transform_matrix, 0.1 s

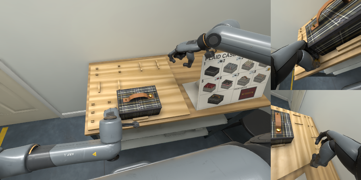R 528 -328 212, 0 0 -100, 76 65 0, 21, tips 17 20 108, 26 72 109, 6 44 74, -13 40 66. L 370 24 35, -4 0 -100, -100 -8 4, 11, tips 17 -33 123, 25 -60 125, 6 -60 125, -13 -41 61. Base. Head -13 55. Camera 120 -16 651, 56 -13 -82, -22 -98 0
right matrix: -0.647 0.762 0.003 0.528 0.762 0.647 0.002 -0.328 0.000 0.004 -1.000 0.212; gripper: 0.021; thumb: 0.017 0.020 0.108; index: 0.026 0.072 0.109; middle: 0.006 0.044 0.074; ring: -0.013 0.040 0.066
left matrix: 0.077 -0.996 -0.040 0.370 -0.997 -0.077 0.005 0.024 -0.008 0.040 -0.999 0.035; gripper: 0.011; thumb: 0.017 -0.033 0.123; index: 0.025 -0.060 0.125; middle: 0.006 -0.060 0.125; ring: -0.013 -0.041 0.061
base: 0.000 0.000 0.000
head: -0.222 0.960

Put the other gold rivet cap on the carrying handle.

right thumb: 0.018 0.020 0.108; index: 0.026 0.073 0.109; middle: 0.006 0.044 0.075
left gripper: 0.000; thumb: 0.017 -0.037 0.122; index: 0.025 -0.058 0.124; middle: 0.006 -0.058 0.124; ring: -0.013 -0.042 0.061
head: -0.221 0.960
